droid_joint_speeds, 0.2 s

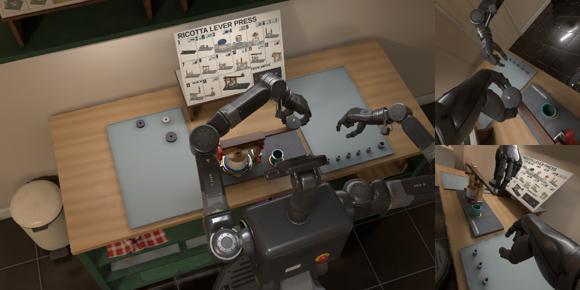R joints 91 105 -86 111 137 -56 -43, 351 -387 152, 1 37 -93, 76 60 25, 15, tips 15 26 124, 15 69 125, 7 43 74, -10 41 66, -22 39 60. L joints 109 -5 -86 67 123 -69 -39, 418 -196 227, 1 3 -100, 32 95 3, 48, tips 15 -14 124, 24 -77 125, 6 -76 125, -10 -42 56, -22 -42 51. Torso joints 230. Base. Camera -410 425 1708, 48 -19 -86, -35 -94 1

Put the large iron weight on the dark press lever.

[0.00, 0.00, 0.00, 0.00, 0.00, 0.00, 0.00, 0.84, 0.000, 0.000, 0.000, 0.000, 0.000, 0.000, 0.000, 0.000, 0.000, 0.000, 0.000, 0.000, 0.000, 0.000, 0.000, -0.04, 0.01, -0.02, 0.03, -0.03, 0.03, 0.00, 0.66, 0.000, 0.000, 0.000, 0.000, 0.000, 0.000, 0.000, 0.000, 0.000, 0.000, 0.000, 0.000, 0.000, 0.000, 0.000, 0.000, 0.000, 0.000, 0.00]
